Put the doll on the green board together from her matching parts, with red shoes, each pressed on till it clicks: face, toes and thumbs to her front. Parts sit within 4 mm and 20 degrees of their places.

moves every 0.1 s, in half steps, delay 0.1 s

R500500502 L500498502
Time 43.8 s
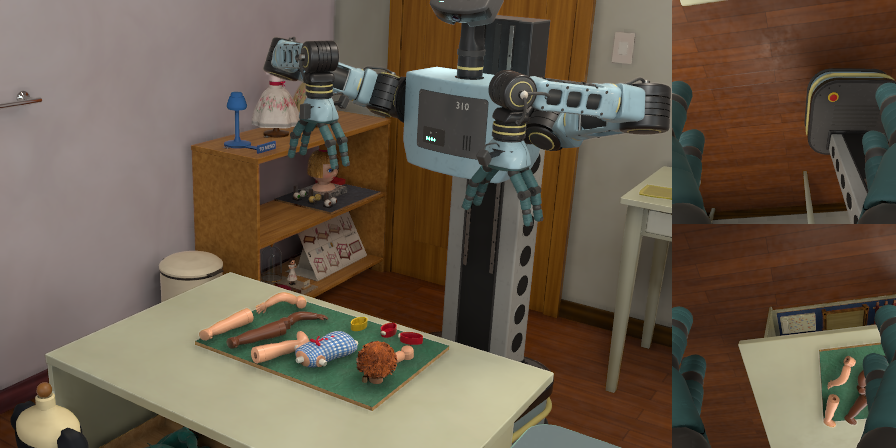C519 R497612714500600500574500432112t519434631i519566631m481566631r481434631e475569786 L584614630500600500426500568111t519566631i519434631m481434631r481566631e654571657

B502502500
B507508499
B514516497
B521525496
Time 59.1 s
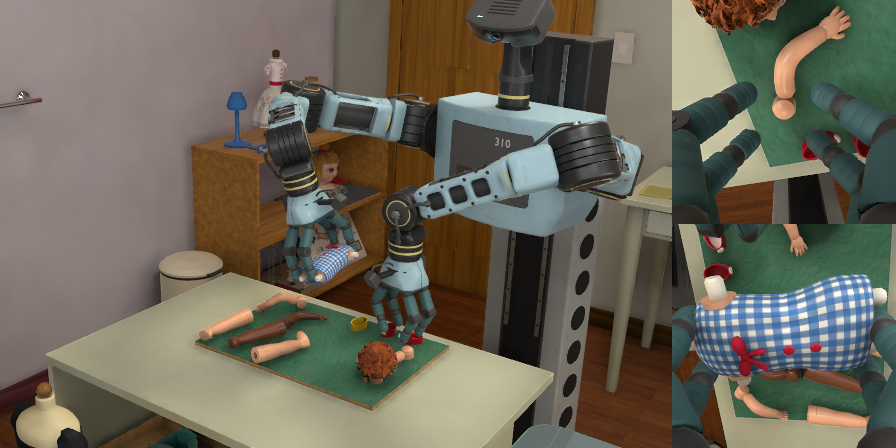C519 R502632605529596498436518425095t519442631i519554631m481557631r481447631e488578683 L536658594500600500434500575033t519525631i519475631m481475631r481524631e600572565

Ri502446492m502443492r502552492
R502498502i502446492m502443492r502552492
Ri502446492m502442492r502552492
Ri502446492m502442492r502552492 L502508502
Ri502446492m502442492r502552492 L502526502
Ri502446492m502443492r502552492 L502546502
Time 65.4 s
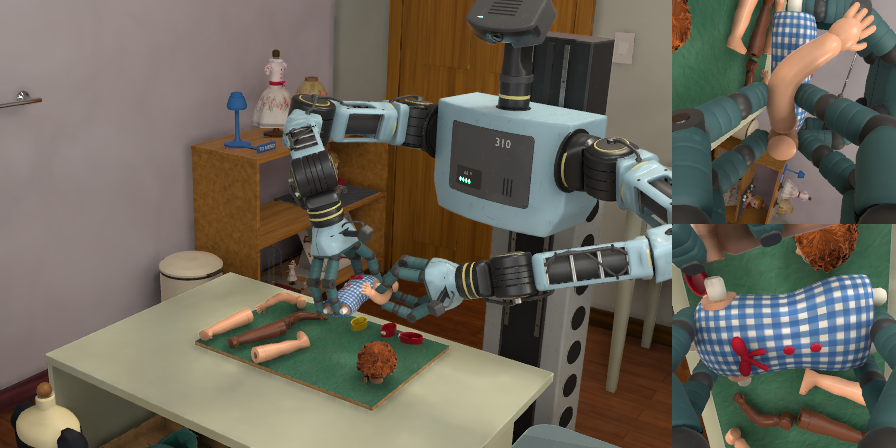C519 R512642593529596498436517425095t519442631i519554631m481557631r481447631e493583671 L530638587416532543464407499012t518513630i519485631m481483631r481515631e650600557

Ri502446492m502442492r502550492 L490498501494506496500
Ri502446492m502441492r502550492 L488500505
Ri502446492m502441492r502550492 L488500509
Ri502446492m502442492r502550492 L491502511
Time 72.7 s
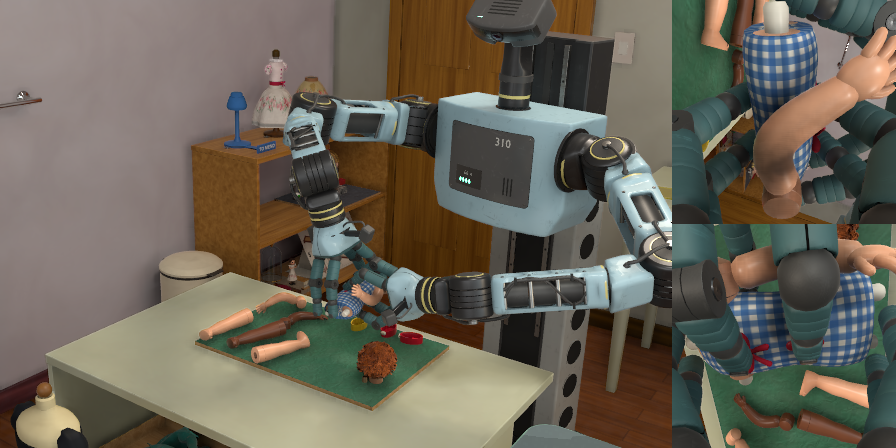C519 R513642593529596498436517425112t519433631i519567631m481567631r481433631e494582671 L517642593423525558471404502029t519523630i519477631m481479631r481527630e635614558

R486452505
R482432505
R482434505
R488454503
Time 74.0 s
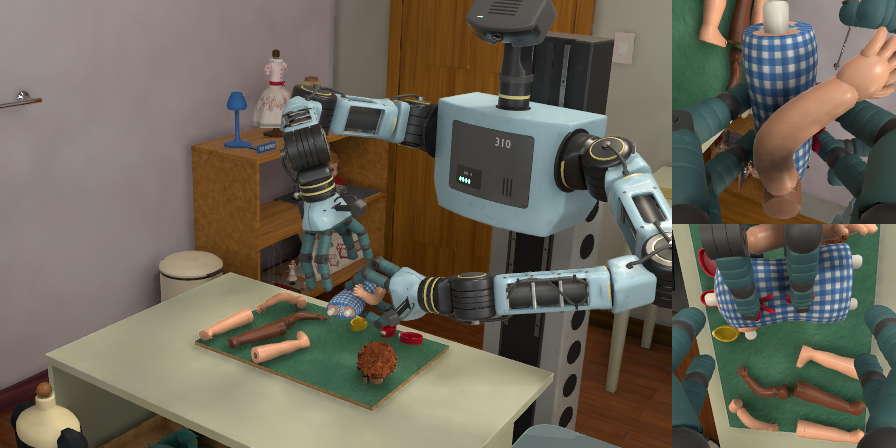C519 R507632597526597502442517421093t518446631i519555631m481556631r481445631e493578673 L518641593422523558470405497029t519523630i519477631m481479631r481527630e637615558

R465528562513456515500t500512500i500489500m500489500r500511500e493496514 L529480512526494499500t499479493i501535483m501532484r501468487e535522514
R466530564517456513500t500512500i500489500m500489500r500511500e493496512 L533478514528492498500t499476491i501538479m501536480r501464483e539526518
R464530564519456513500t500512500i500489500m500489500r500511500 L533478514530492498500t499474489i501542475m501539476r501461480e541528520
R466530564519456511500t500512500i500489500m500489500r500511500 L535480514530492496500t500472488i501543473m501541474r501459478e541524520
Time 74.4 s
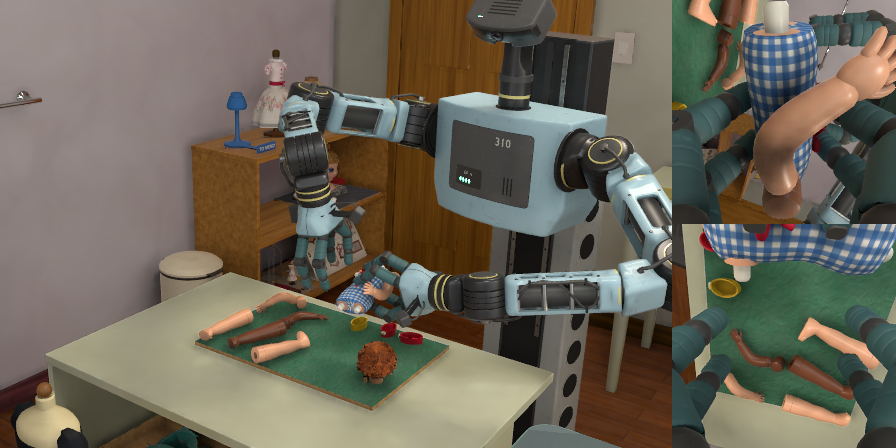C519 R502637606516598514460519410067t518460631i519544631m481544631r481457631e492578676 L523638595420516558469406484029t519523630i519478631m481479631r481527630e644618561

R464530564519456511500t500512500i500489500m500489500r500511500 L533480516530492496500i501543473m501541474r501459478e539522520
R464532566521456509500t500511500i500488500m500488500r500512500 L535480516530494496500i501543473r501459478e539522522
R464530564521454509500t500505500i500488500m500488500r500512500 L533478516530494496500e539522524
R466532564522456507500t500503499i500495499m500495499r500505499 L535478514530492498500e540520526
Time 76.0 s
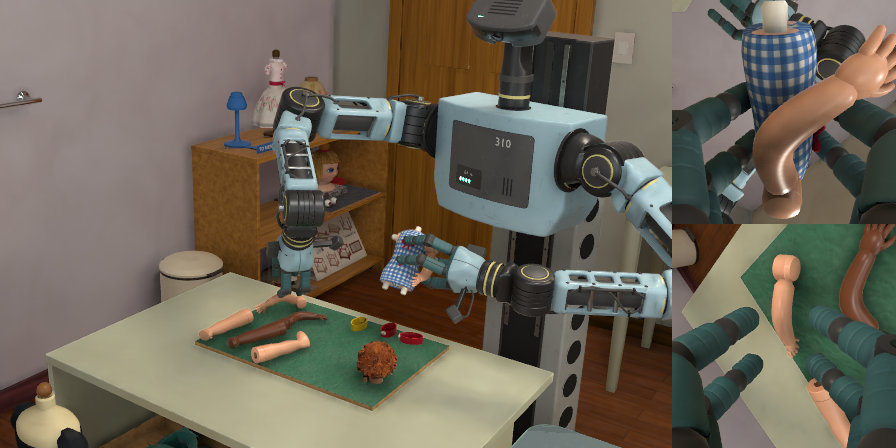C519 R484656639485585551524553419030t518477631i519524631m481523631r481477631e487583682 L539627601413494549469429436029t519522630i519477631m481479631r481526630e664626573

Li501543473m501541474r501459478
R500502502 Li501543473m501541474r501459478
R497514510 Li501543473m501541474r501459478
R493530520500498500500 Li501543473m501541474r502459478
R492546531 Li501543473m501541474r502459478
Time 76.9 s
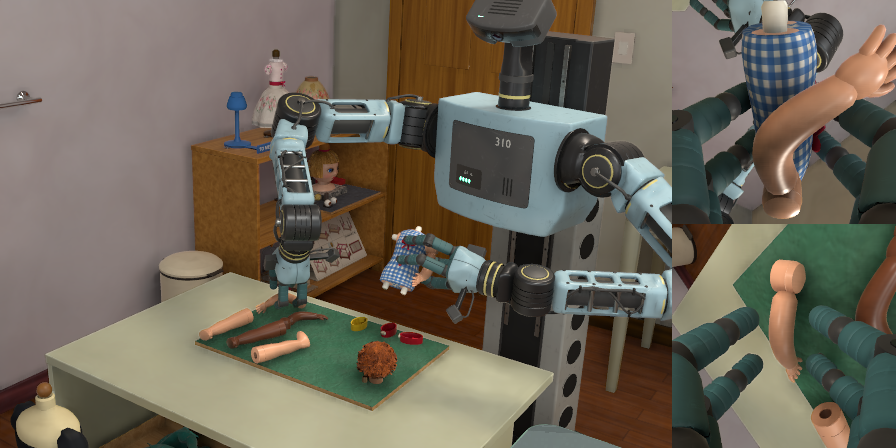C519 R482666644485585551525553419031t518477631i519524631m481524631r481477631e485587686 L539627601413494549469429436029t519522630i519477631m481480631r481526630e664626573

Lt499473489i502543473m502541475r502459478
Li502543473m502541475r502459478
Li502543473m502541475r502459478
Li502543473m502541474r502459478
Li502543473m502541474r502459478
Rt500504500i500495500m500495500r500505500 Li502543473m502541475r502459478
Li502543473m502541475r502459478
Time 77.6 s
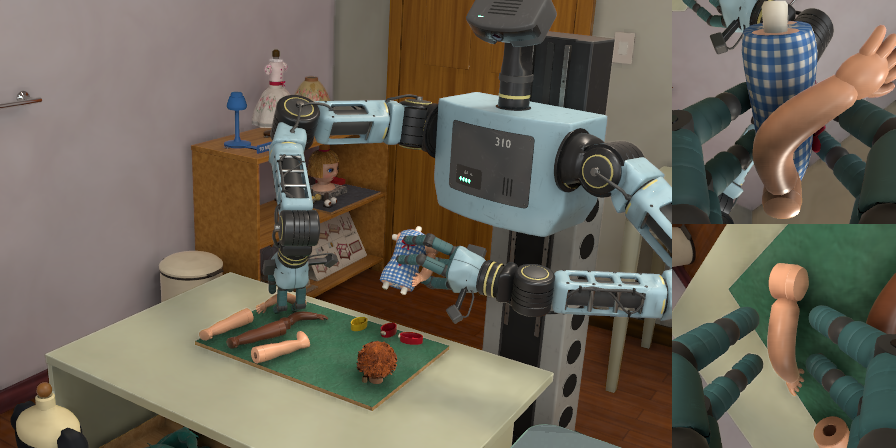C519 R481668646485585551525553419029t518477631i519523631m481523631r481477631e485588686 L539627601413494549469429436029t519522630i519478631m481479631r481526630e664626573

Rt500504500i500495500r500505500 Li502543473m502541475r502459478
Rt500504500i500495500m500495500r500505500 Li502543473m502541474r502459478
Rt500504500i500495500m500495500r500505500 Li502543473m502541474r502459478
Rt500504500i500495500m500495500r500505500 Li502543473m502541475r502459478
Rt500504500i500495500m500495500r500505500 Li502543473m502541475r502459478
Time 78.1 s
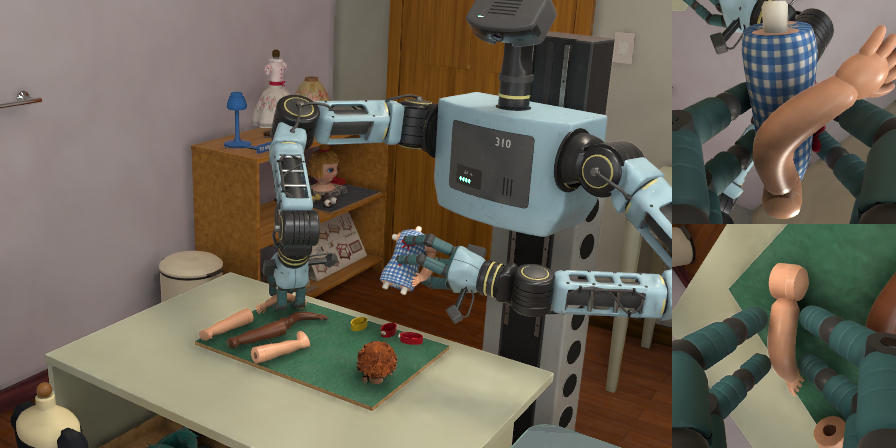C519 R481668646485585551525553419018t518483631i519517631m481517631r481483631e485588686 L539627601413494549469429436029t519522630i519478631m481479631r481526630e664626573

Rt500499500i500499500m500498500r500503500 Li502543473m502541475r502459478
Rt500510496i500483493m500484493r500517493 Li502543473m502541475r502459478
Rt500521490i500468481m500469482r500532481 Li502543473m502541475r502459478
Rt500528483i500459470m500460470r500541469 Li502543473m502541475r502459478
R502500502t500526484i500461471m500461471r500540470 Li502543473m502541475r502459478
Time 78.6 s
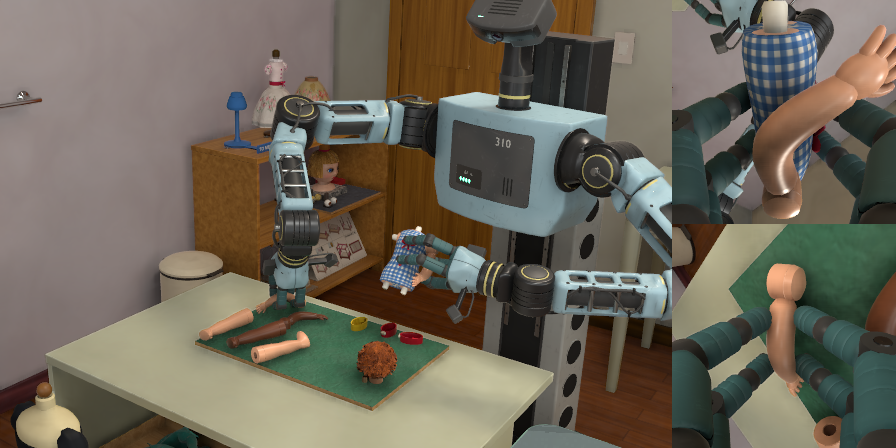C519 R481668646485585551525553419011t518486630i519513631m481513631r481487631e485588686 L539627601413494549469429436029t519522630i519478631m481479631r481526630e664626573

Rt500525486r500539471 Li502543473m502541475r502459478
R500492502496500500500 Li502543473m502541475r502459478
R500482502490500499500t500524487 Li502543473m502541475r502459478
R500478504478500495500 Li502543473m502541475r502459478
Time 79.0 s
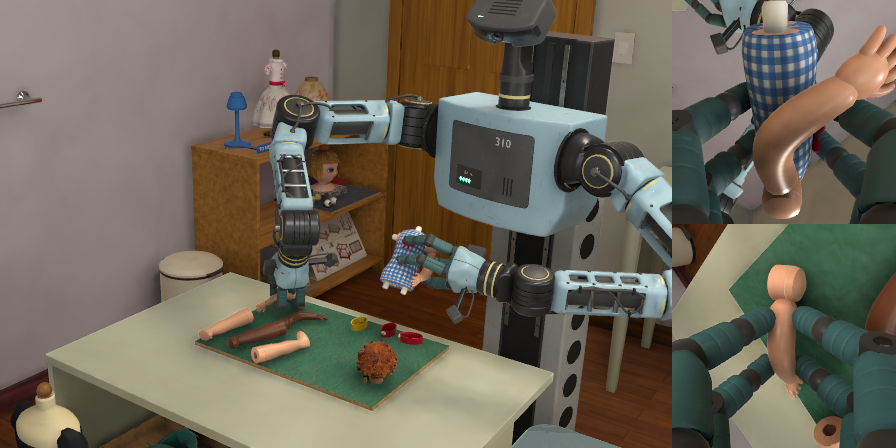C519 R481668646485585551525553419008t519488629i519512630m481513630r481488630e485588687 L539627601413494549469429436029t519522630i519478631m481479631r481526630e664626573

R500480508465500490500e484476569 Li502543473m502541475r502459478
R501486512457500486500e483480589 Li502543473m502541474r502459477
R503488514453500485500e484492605 Li502543473m502541474r502459477
R505492514451500485500e488504611 Lt499474489i502543473m502541474r502459477
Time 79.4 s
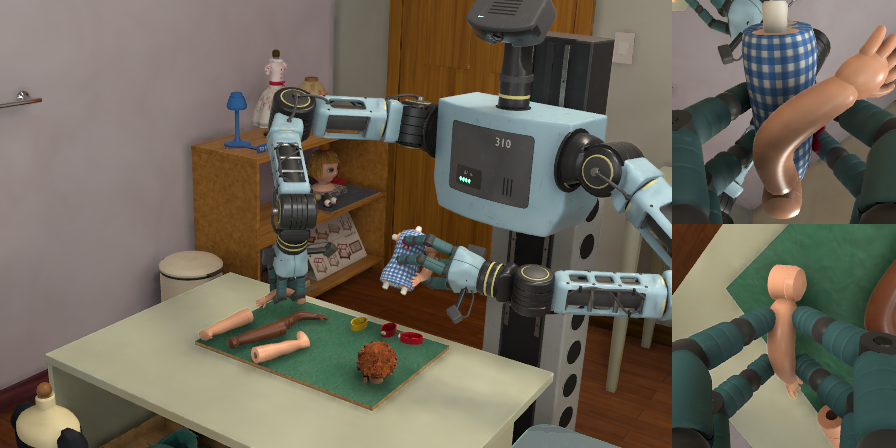C519 R481665646488592537527539412008t519488629i519512630m481513630r481488631e483584696 L539627601413494549469429436029t519522630i519478631m481479631r481526630e664626573

R505494514451500485500e494510614 Li502543473m502541475r503459478
R505496516451500485500e502514614 Li502543473m502541475r503459478
R503498516451500485500e510518612 Li502543473m502541475r503459478
R505498516451500485500e516520607 Li502543473m503541475r503459478
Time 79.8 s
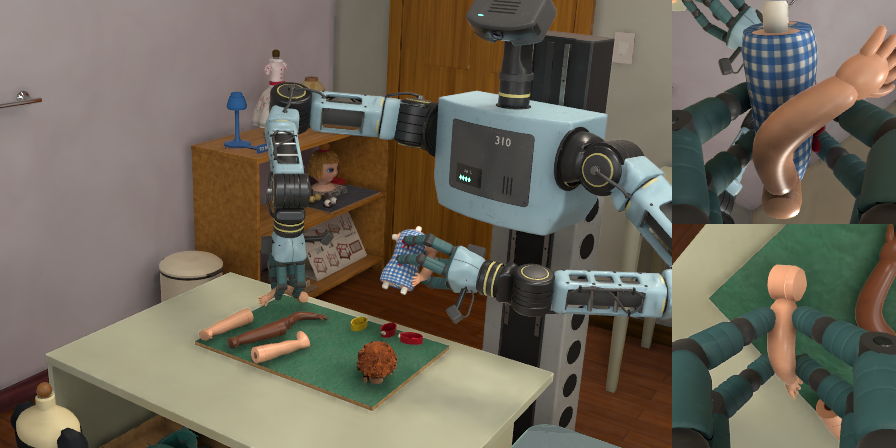C519 R482665647496599512529513405008t519488629i519512630m481513630r481488631e482585713 L539627601413494549469429436029t519523630i519478631m481479631r481526630e664626574

R505500516451500485500 Li502543473m503541475r503459478
R505502514451500485500 Li502543473m503541475r503459478
R503506514453500487500 Li502543473m503541475r503459478
R501506512457502486500 Li503543473m503541475r503459478
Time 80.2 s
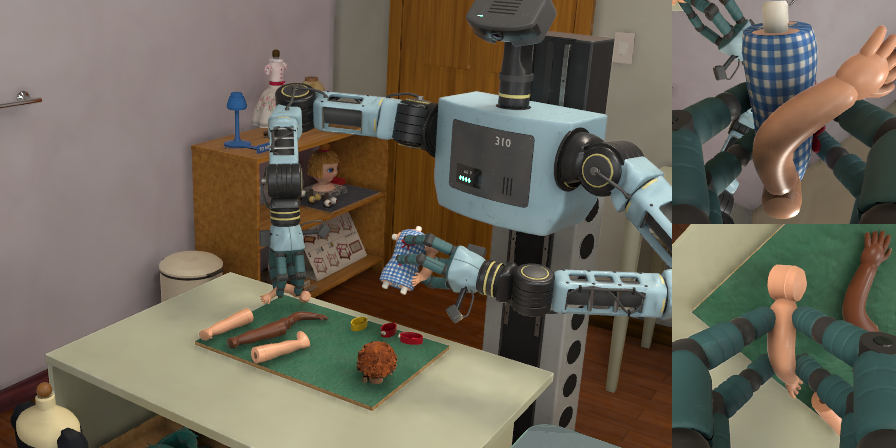C519 R483665649504599486529485406008t519488629i519512630m481513630r481488631e485589730 L539627601413494549469429436029t519523630i519478631m481479631r481526630e664626574

R501506510461502488500 Li503543473m503541475r503459478
R500506506467500490500 Li503543473m503541475r503459478
R502506506473500491500 Li503543473m503541475r503459478
R502512504482500495500 Li503543473m503541475r503459478
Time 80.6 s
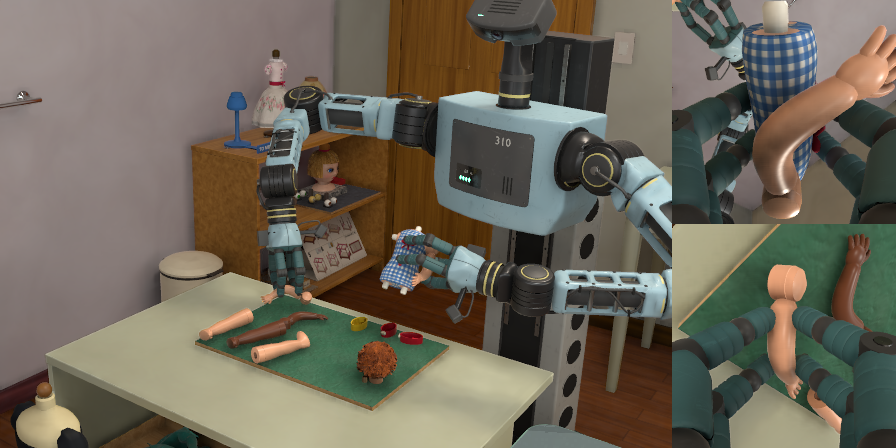C519 R483666650511593464527463411008t519488629i519512630m481513630r481488631e489592742 L539627601413494549469429436029t519523630i519478631m481479631r481526630e664626574

R502516504 Lt499474490i503543473m503541475r503459478
R502514502 Li503543473m503541475r503459478
R500508500498500500500 Li503543472m503541474r503459477
Rt499523487r500539470 Li503543472m503541474r503459477
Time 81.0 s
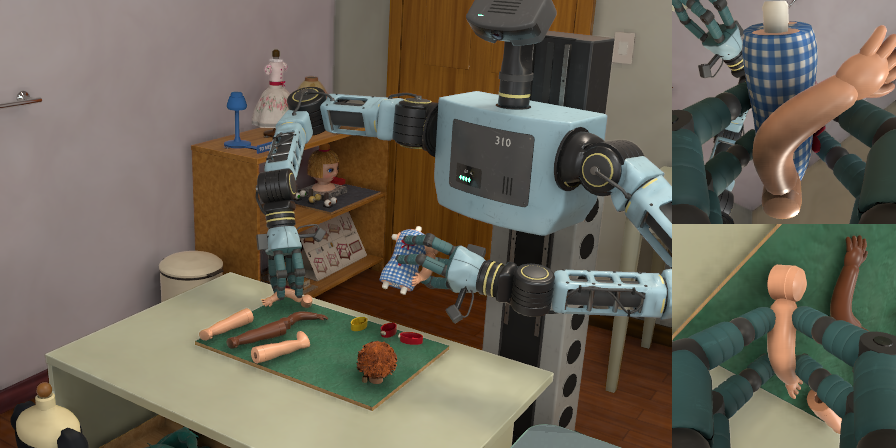C519 R483668650513589457526455414008t519488629i519512630m481513630r481488630e491593745 L539627601413494549469429436029t518523630i519478631m481479631r481526630e664626574

Li503543472m503541474r503459477
R502502500 Li503543472m503541474r503459477
Li503543472m503541474r503459477
Rt500518492i500469481m500469481r500532480 Li503543472m503541474r503459477
Rt500506498i500488495m500488495r500512495 Li503543472m503541474r503459477
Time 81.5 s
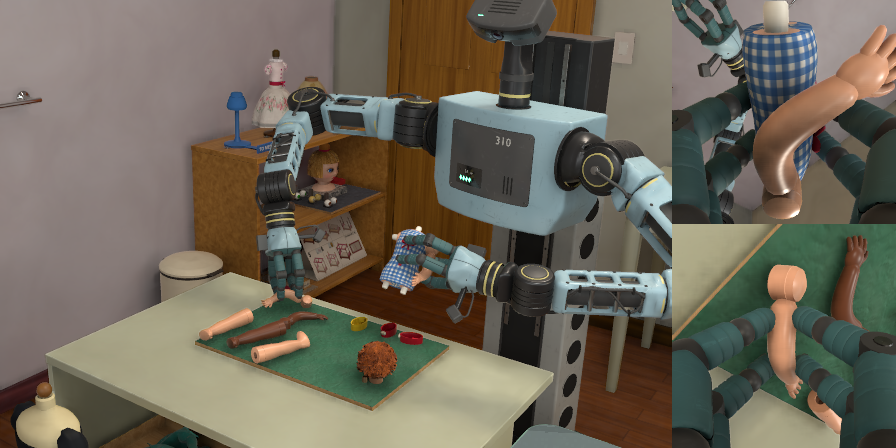C519 R483668650513589457526455415008t518488629i519512630m481513630r481488630e491593745 L539627601413494549469429436029t518523630i519478631m481479631r481526630e664626574

Rt500499500i500501500m500501500r500499500 Li503543472m503541474r503459477
Rt500497500i500503500m500503500r500497500 Li503543472m503541474r503459477
Rt500495500i500504500m500505500r500495500 Li503543472m503541474r503459477
Rt500489501i500511500m500511500r500488500 Li503543472m503541474r503459477
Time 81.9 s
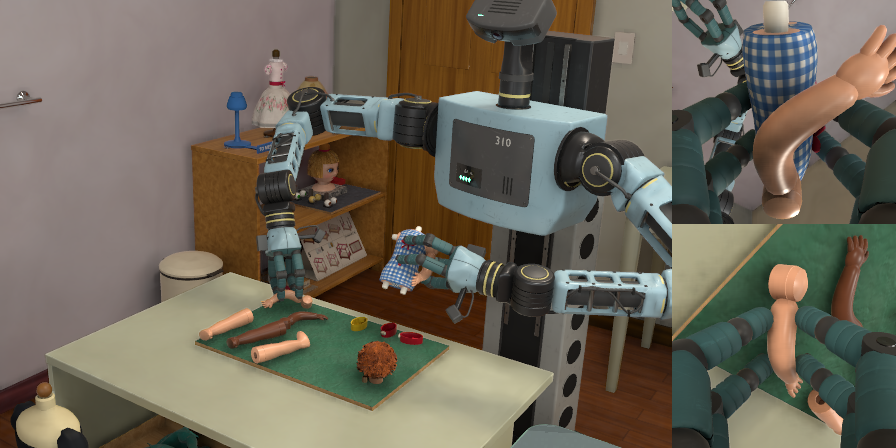C519 R483668650513589457526455415013t519486629i519515631m481515631r481485631e491593745 L539627601413494549469429436029t518523630i519478631m481479631r481526630e664626574

Rt500488501i500513500r500488499 Li503543472m503541474r503459477
Rt500493501i500509500m500507500r500492500 Li503543472m503541474r503459477
Ri500503500r500498500 Li503543472m503541474r503459477
Li503543472m503541474r503459477
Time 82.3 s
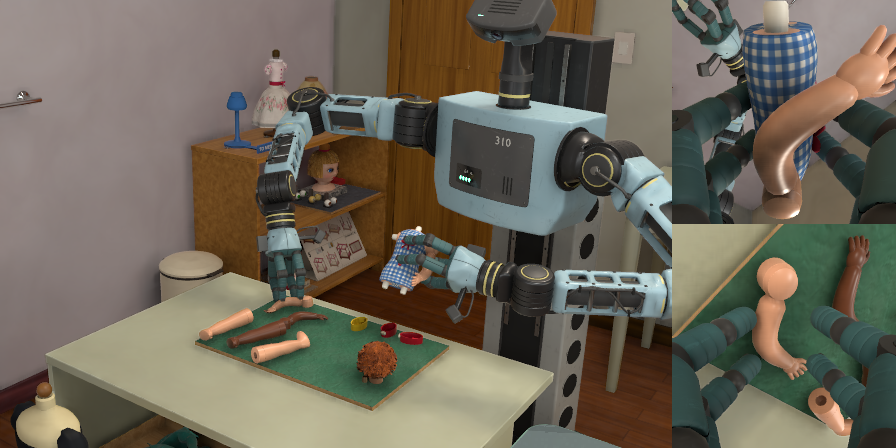C519 R483668650513589457526455415036t519474630i519526631m481525631r481474631e491593744 L539627601413494549469429436029t518523630i519478631m481479631r481526630e664626574

Li503543472m503541474r503459477
R502492502502504500500 Li503543472m503541474r503459477
R502484502508508500500 Li503543472m503541474r503459477
R504482502516514501500 Li503543472m503541474r503459477
R508486502524522501500 Li503543472m503541475r503459478
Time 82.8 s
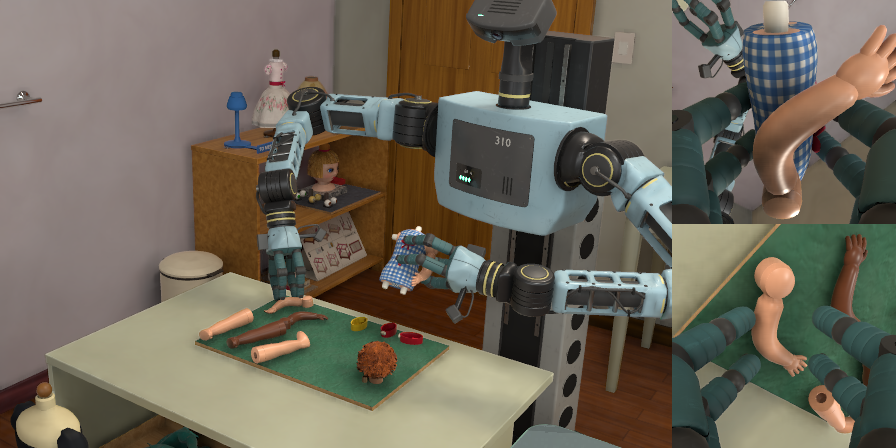C519 R483667650512591459523458412035t519474631i519526631m481525631r481475631e491593744 L539627601413494549469429436029t518523630i519478631m481479631r481526630e664626574

R510490501528528502500 Li503543472m503541475r503459478
R512494501532532504500 Li503543472m503541475r503459478
R512496501534532504500 Li503543472m503541474r503459477
R512498503534532504500 Li503543472m503541474r503459477
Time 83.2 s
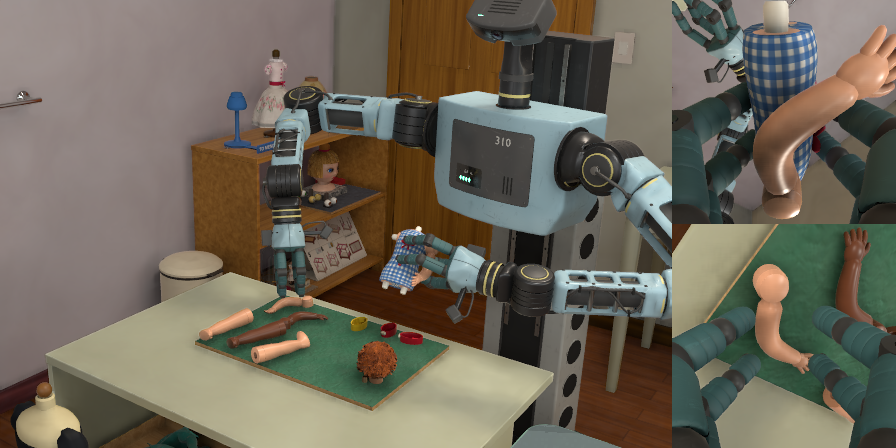C519 R485666651505596473509473404035t519474631i519526631m481525631r481475631e488591739 L539627601413494549469429436029t518523630i519478631m481479631r481526630e664626574

R512500503534532502500e477482441 Li503543472m503541474r503459477e500500498
R512502503532530502500e479484441 Li503543472m503541474r503459477
R512502503528528502500e483482441 Li503543472m503541474r503459477
R510500501524524503500e485488453 Li503543472m503541474r503459477
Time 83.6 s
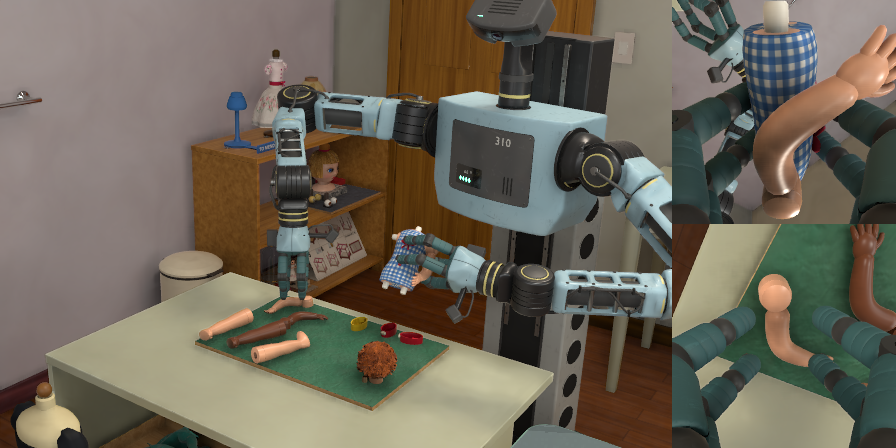C519 R486666651501599488495488401035t519474631i519526631m481525631r481475631e485590732 L539627601413494549469429436029t518523630i519478631m481479631r481526630e664626573

R508500502520518501500e490490459 Li503543472m503541474r503459477
R506500502514514501500 Li503543472m503541474r503459477
Li503543472m503541474r503459477
Li503543472m503541475r503459477
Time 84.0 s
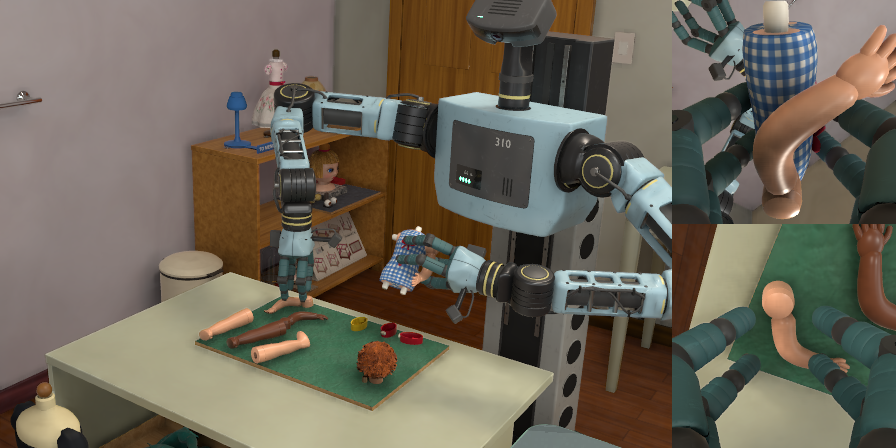C519 R487666652500600499485499401035t519474631i519526631m481525631r481475631e483588725 L539628601413494549469429436029t518523630i519478631m481479631r481526630e664626573

R502498502502502500500 Li503543472m503541475r503459477
Li503544472m503541475r503459477
Li503544472m503541474r503459477
Li503543472m503541474r503459477
R502500500500498500500 Li503543472m503541474r503459477
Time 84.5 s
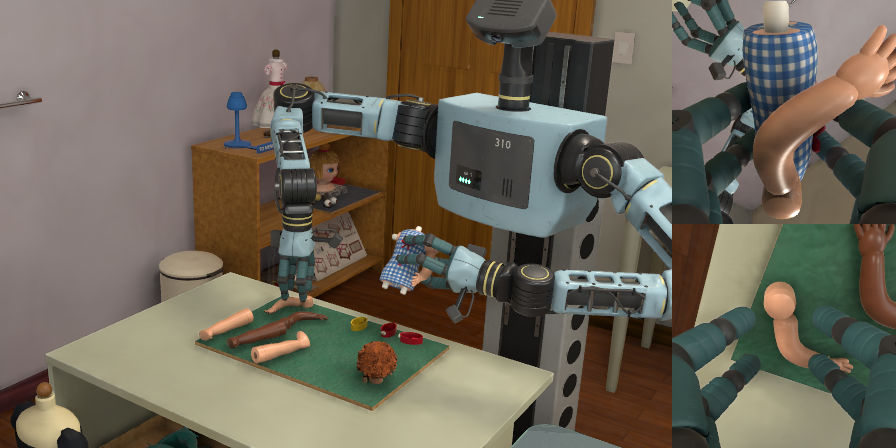C519 R487666652500600500483500401035t519474631i519526631m481525631r481475631e483588724 L539627601413494549469429436029t518523630i519478631m481479631r481526630e664626573

R504504500500492500500 Li503543472m503541475r503459477
R506510500500484500500 Li503544472m503541475r503459477
R506514500500478500500 Li503544472m503541475r503459477
R504518500500474500500 Li503543472m503541475r503459477
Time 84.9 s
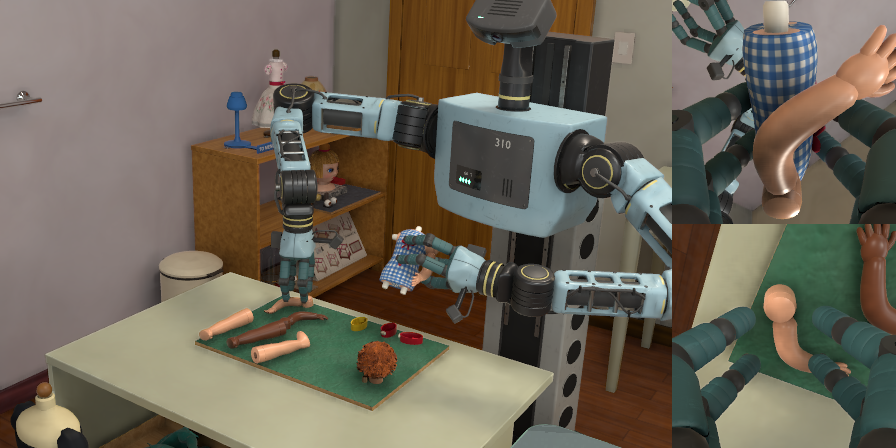C519 R488667652500600500488500401035t519474631i519526631m481525631r481475631e483588724 L539627601413494549469429436029t518523630i519478631m481479631r481526630e664626573

R504524500500478500500 Li503543472m503541474r503459477
R502526502500484500500 Li503543472m503541475r503459477
R502520502 Li503544472m503541475r503459477
Li503544472m503541475r503459477
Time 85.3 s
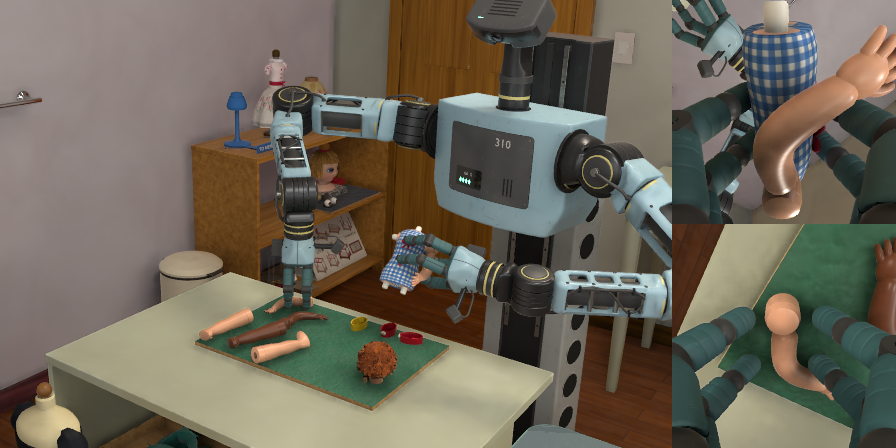C519 R488671652500600501499501400035t519474631i519526631m481525631r481475631e483589723 L539627601413494549469429436029t518523630i519478631m481479631r481526630e664626573

Li503543472m503541475r503459477
Li503543472m503541474r503459477
Li503543472m503541475r503459477
R500500500 Li503544472m503541475r503459477
Li503544472m503541475r503459477
Rt500504500i500496500m500496500r500505500 Li503543472m503541475r503459477
Li503543472m503541474r503459477
Rt500504500i500496500 Li503543472m503541475r503459477
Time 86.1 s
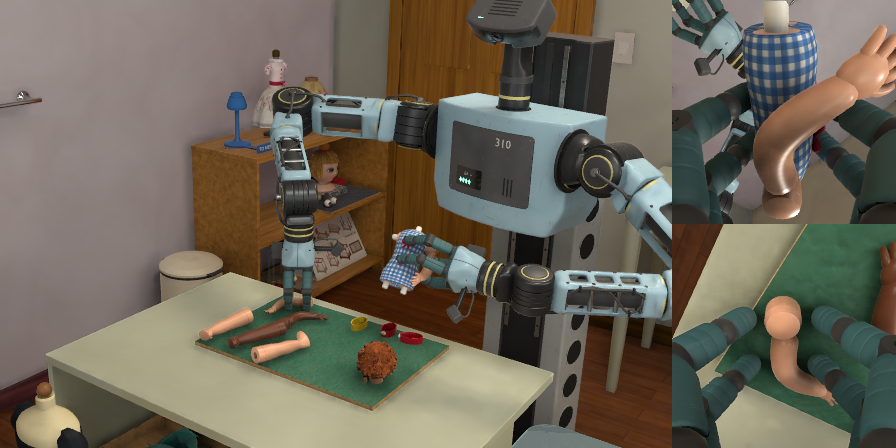C519 R488672652500600501500501400032t519476631i519524631m481524631r481476631e483590723 L539627601413494549469429436029t518523630i519478631m481479631r481526630e664626573

Rt500504500i500496500m500496500r500505499 Li503544471m503541474r503459477
Rt500504501i500496501m500496501r500506500 Li503544471m503541474r503459477
Rt500504501i500496501 Li503543472m503541475r503459477
Rt500504500i500495500m500496500r500505500 Li503543472m503541475r503459477
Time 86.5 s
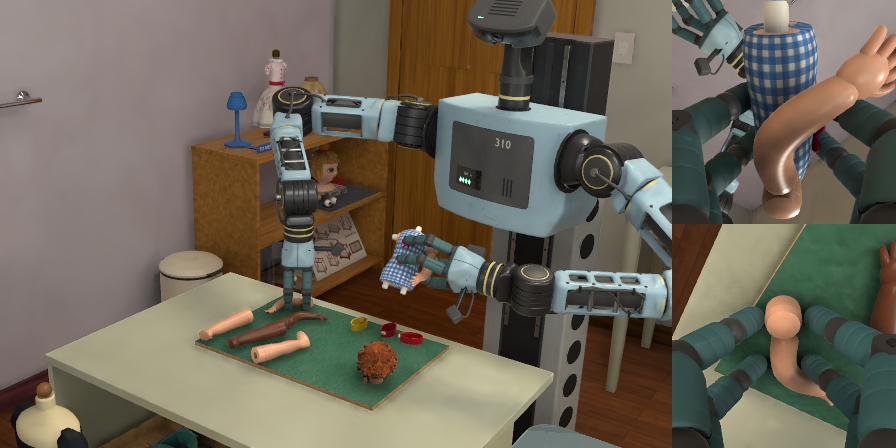C519 R488672651500600500500500400023t519481631i519520631m481520631r481481631e483590723 L539627601413494549469429436029t518523630i519478631m481479631r481526630e664626573

Rt500506500i500494500m500494500r500505500 Li503543472m503541475r503459477
Rt500501500i500496500m500494500r500505500 Li503544471m503541474r503459476
R502502504t500506498i500489497m500491497r500509497 Li503544471m503541474r503459476
Rt500517492i500472487m500475487r500525487 Li503543472m503541475r503459477
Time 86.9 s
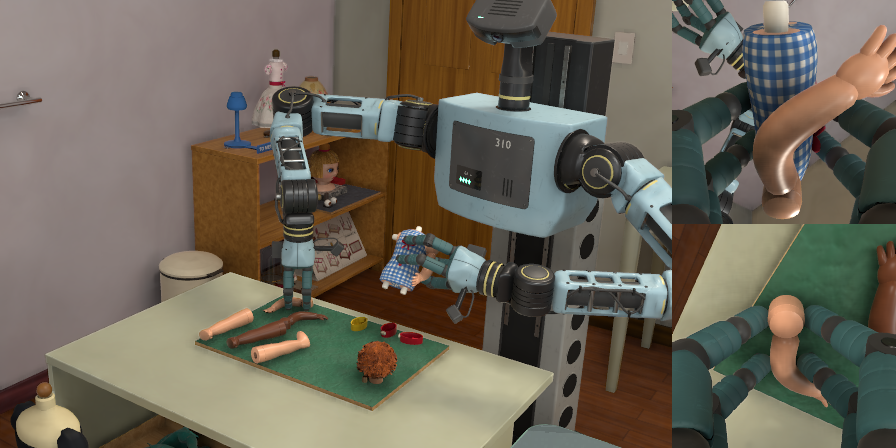C519 R488672651500600500500500400019t519484632i519519632m481517632r481484632e483589723 L539627601413494549469429436029t518523630i519478631m481479631r481526630e664626573

Rt500527485i500459474m500462475r500538475 Li503543472m503541474r503459477
Rt500528483i500457470m500459471r500541471 Li503543471m503541474r503459477
Rt500527484m500460472 Li503544471m503541474r503459477
R500498502t500526485i500458471 Li503543472m503541475r503459477
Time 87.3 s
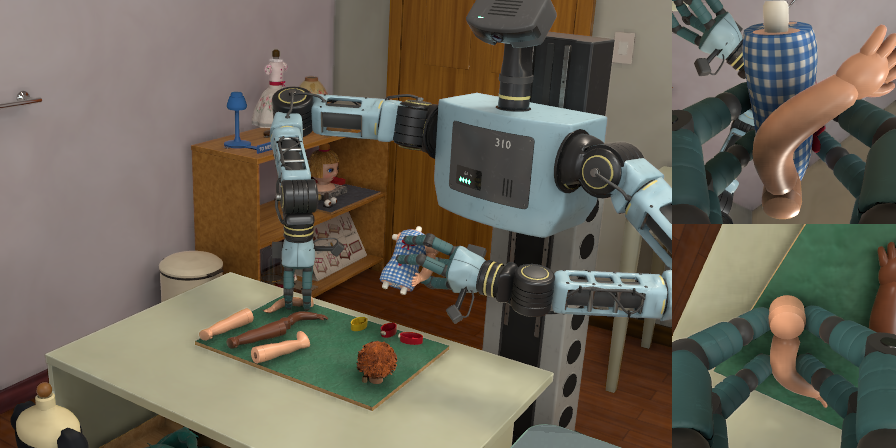C519 R488672651500600500500500400015t518486630i519518631m481515631r481485631e483590723 L539627601413494549469429436029t518523630i519478631m481479631r481526630e664626573

R500480502 Li503543472m503541474r503459477
R500454502498498498500 Li503543472m503541474r503459477
R502420500493496486500 Li503543472m503541474r503459477
R502392498490492472500 Li503543472m503541474r503459477
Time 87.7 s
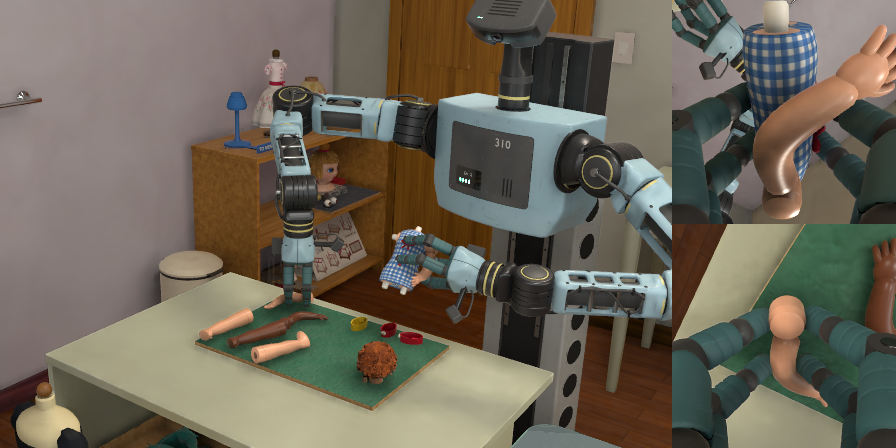C519 R488666652502600499501499400015t518486630i519518631m481515631r481485631e483588725 L539627601413494549469429436029t518523630i519478631m481479631r481526630e664626573

R504376494486490463500e512474539 Li503543472m503541474r504459477
R504368492482488457500 Li503543472m503541474r504459477
R506364492479488455500 Li503543472m503541475r504459477
R508364492477490453500 Li503543472m503541475r504459477
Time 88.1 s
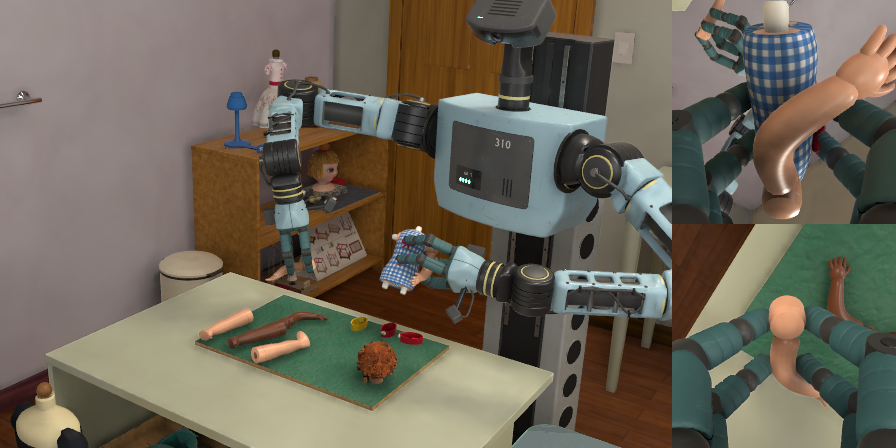C519 R489650650519598493504492400015t518486630i519518631m481515631r481485631e485586730 L539627601413494549469429436029t518523630i519478631m481479631r481526630e664626573

R508366492475490453500 Li503543472m503541475r504459477
R507368490473492453500 Li503543472m503541475r504459477
R513372483473492453500e500488496 Li503543472m503541475r504459477
R521380475471494454500e497488490 Li503543472m504541475r504459477
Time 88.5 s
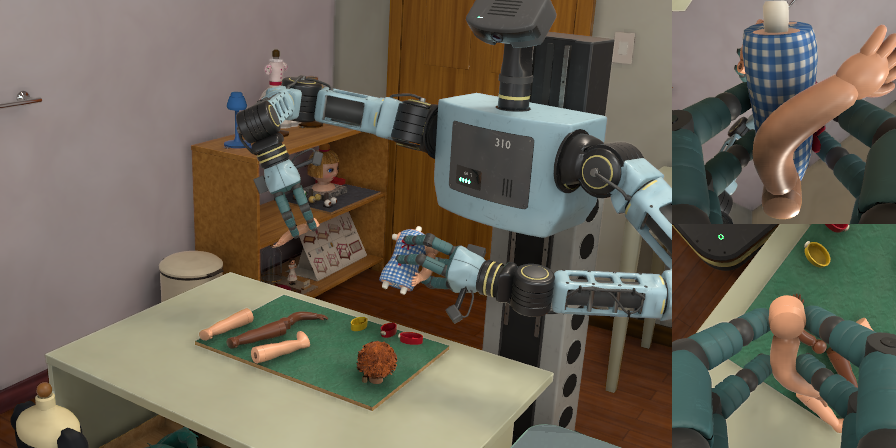C519 R490629649543589482506477403015t518486630i519518631m481515631r481485631e486584733 L539627601413494549469429436029t518523630i519478631m481479631r481526630e664626573

R537402454471496456500e493490476 Li503543472m504541475r504459477
R552428435469498456500t501525486m500460471e490498470 Li503543472m504541475r504459477
R568460418469500456500e488508465 Lt499475491i503543472m504541475r504459477
R575482408467502456500e486520459 Li503543472m504541475r504459477
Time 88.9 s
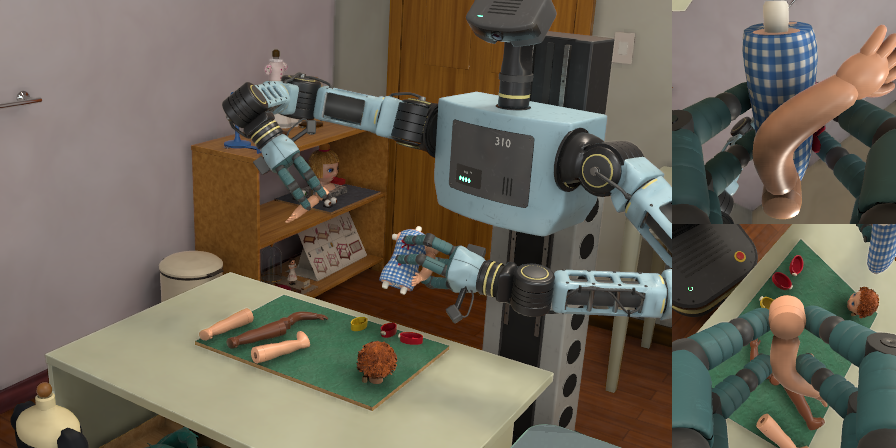C519 R497614641563572471501462407015t518486630i519518631m481515631r481485631e485582730 L539627601413494549469429436029t518523630i519478631m481479631r481526630e664626573

R577496406466504458500e486530457 Li503543472m504541475r504459477
R577508406466506458500e486548457 Lt499474490i503544471m504541474r504459477
R573526412466508458500e488572463 Li503544471m504541474r504459477e500502500
R570548418466510458500e494596468 Li503544471m504541474r504459477
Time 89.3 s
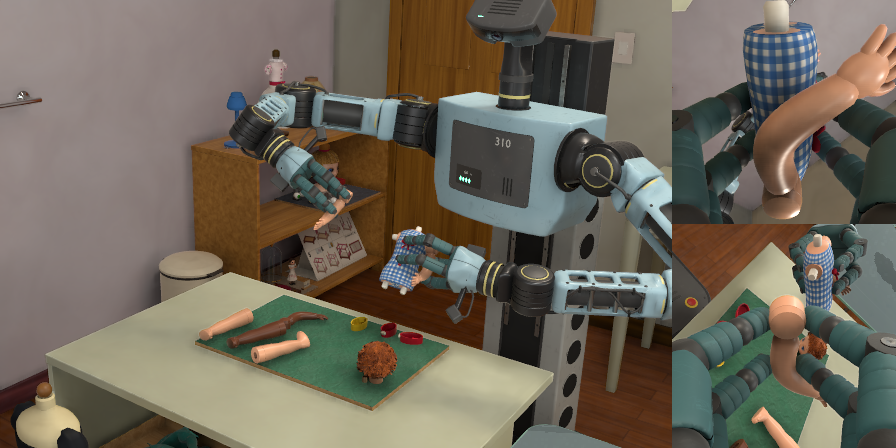C519 R508613626576551459490448415015t518486630i519518631m481515631r481485631e483586724 L539627601413494549469429436029t518523630i519478631m481479631r481526630e664626573

R564568432466512460500e503612478 Li503543472m504541475r504459477
R563576442468514462500e511618483 Li503543472m504541475r504459477
R562562454476512471500e513598483 Li503543471m504541474r504459477
R560540463485508483500e513576481 Li503544471m504541474r504459477
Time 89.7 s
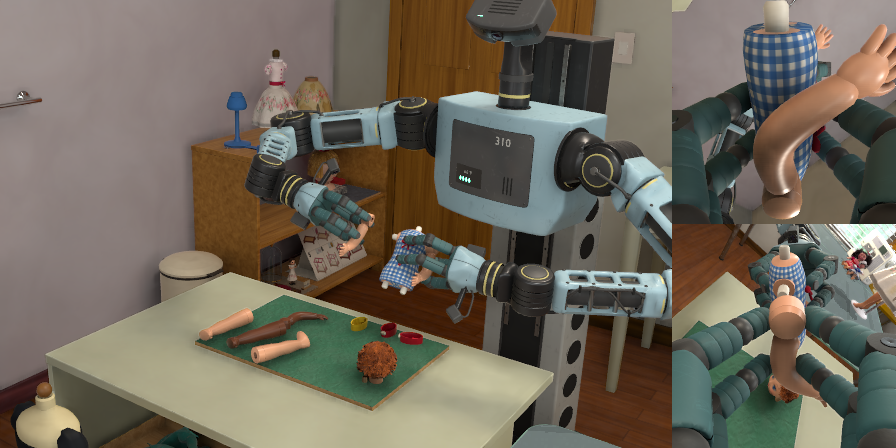C519 R519622615582526449473438426015t518486630i519518631m481515631r481485631e483601719 L539627601413494549469429436029t518523630i519478631m481479631r481526630e664626574

R547520475491504490500e509546483 Li503544471m504541474r504459477
Li503543472m504541475r504459477
R512502495 Li503543472m504541475r504459477
Li503543471m504541474r504459477
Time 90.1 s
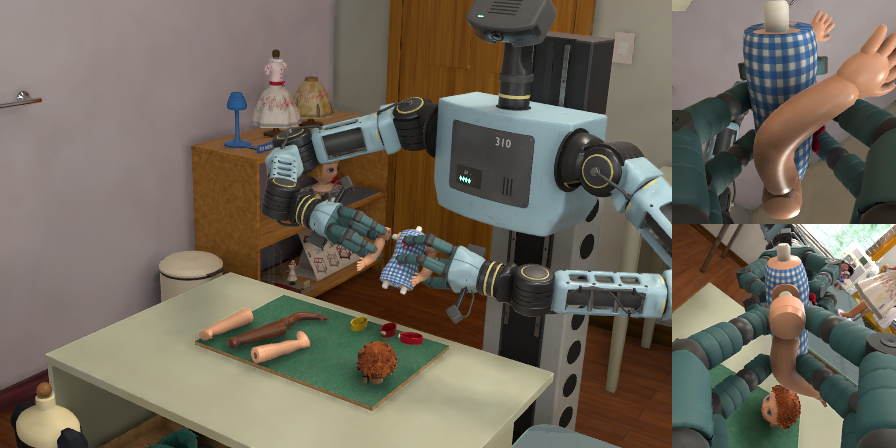C519 R525625611582518446468436430015t518486630i519518631m481515631r481485631e484610717 L539627601413494549469429436029t518523630i519478631m481479631r481526630e664626573

Li503544471m504541474r504459477
Li503544471m504541475r504459477
Li503543472m504541475r504459477
Li503543472m504541475r504459477
R502500500498502504500 Li503543471m504541474r504459476
R504500500495502510500 Li503544471m504541475r504459477
R508500498493502512500t500524487i500458470r500540471e502506502 Li503544471m504541475r504459477
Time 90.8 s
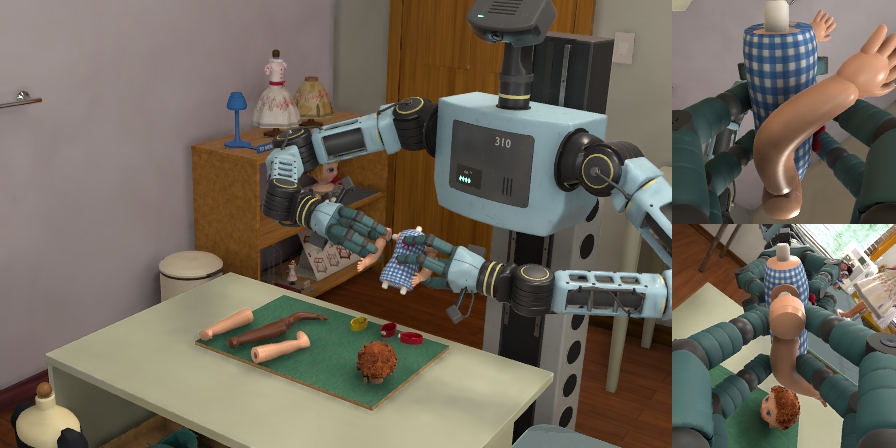C519 R525625610581518445468436431015t518486630i519518631m481515631r481485631e484611717 L539627601413494549469429436029t518523630i519478631m481479631r481526630e664626573

R510498497e502508498 Li503543471m504541474r504459476
R512500495e504514496 Li503543472m504541475r504459477
R512500495 Li503543471m504541474r504459476
R514500495500500502500 Li503544471m504541475r504459477
